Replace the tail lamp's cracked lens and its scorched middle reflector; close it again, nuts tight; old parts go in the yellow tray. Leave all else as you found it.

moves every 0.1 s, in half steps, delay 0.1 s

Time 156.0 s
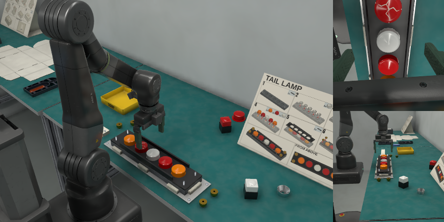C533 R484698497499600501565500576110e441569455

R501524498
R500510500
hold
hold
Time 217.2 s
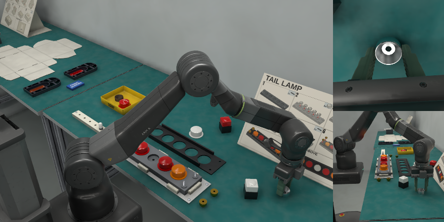C533 R596721457500600500569500572041e520610460

R490458503
R479432506
R456418514
R434422522
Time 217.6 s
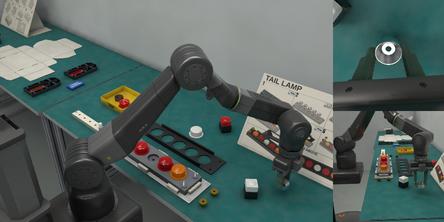C533 R593711458501600500570499572041e515605460

R415434530
R405448532
R400464536
R396474537
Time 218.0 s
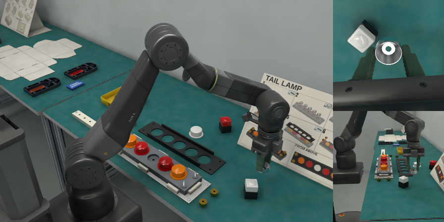C533 R573698465501600500569499572041e495587462

R394480535
R394484535501500502500
R394490535
R394494537
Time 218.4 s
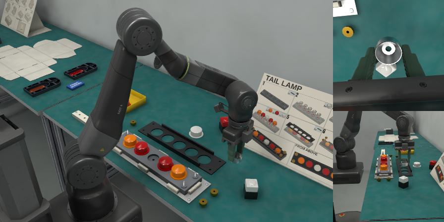C533 R553695472500600500569500572041e482580462

R392496538
R392498538
R394500535
R394502535
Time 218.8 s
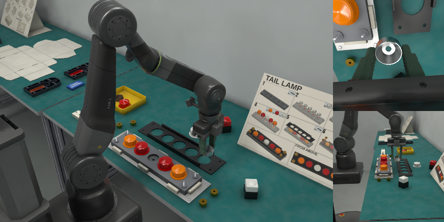C533 R530694480500600500569500572041e466574462

R394502537
R394504537
R394506537
R396508537
